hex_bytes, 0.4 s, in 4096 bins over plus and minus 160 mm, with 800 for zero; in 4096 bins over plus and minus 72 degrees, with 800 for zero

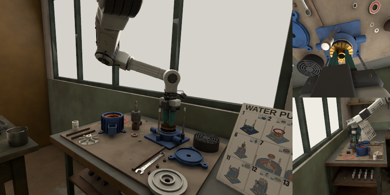R 122 279 779, 0 100 0, -69 0 73, 24. Base. Camera 378, 1 20 98, 100 -4 0

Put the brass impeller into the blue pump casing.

7FB7FE8E5800800800FFF800800800
